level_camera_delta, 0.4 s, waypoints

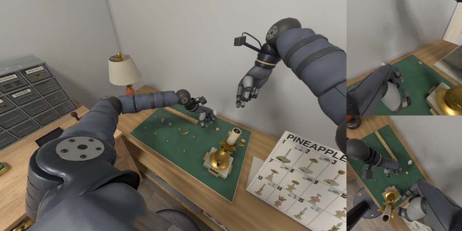R 252 292 351, -26 72 -65, 14 69 71, 11, tips 15 28 125, 15 65 125, 7 43 74, -10 40 66, -21 39 59. L 191 500 416, 29 83 -47, -79 -7 -61, 8, tips 18 -30 107, 18 -64 107, 6 -43 75, -10 -40 66, -22 -39 60. Base. Camera 613, 0 71 70, 100 0 0

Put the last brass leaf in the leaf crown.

R500500500500500500501t500499500i500500500m500500500r500500500l500500500 L449516511511454520500t500500500i500500500m500500500r500500500l501500499
